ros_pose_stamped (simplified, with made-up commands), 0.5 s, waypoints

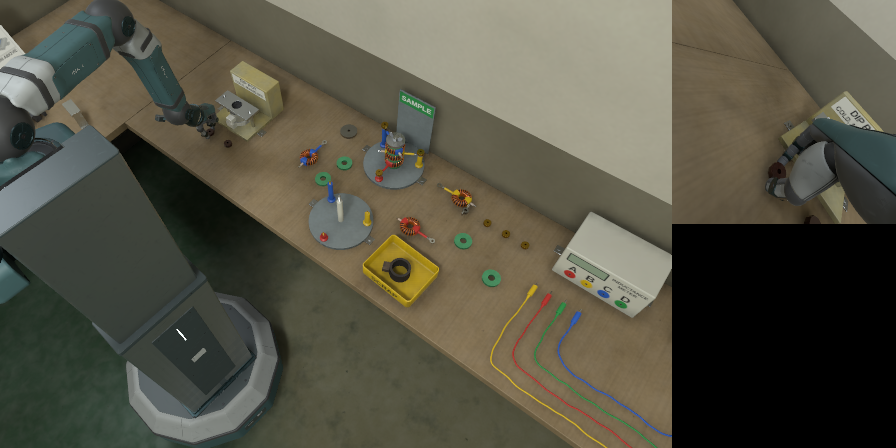R 283 -484 15, 0 0 -100, 39 -92 0, 11, tips 16 28 124, 15 62 125, 7 44 68. Base. Camera -831 28 1279, 39 -35 -85, -73 -68 -5
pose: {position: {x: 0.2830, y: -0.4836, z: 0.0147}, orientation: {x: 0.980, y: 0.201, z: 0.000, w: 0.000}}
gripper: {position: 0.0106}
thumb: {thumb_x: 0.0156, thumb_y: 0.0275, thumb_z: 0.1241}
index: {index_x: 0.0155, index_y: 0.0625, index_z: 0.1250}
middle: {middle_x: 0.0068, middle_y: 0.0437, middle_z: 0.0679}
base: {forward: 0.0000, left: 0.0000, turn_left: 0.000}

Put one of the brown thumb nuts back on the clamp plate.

pose: {position: {x: 0.2830, y: -0.4841, z: 0.0615}, orientation: {x: 0.980, y: 0.200, z: -0.001, w: 0.000}}
gripper: {position: 0.0000}
thumb: {thumb_x: 0.0162, thumb_y: 0.0399, thumb_z: 0.1206}
index: {index_x: 0.0173, index_y: 0.0507, index_z: 0.1212}
middle: {middle_x: 0.0068, middle_y: 0.0448, middle_z: 0.0634}
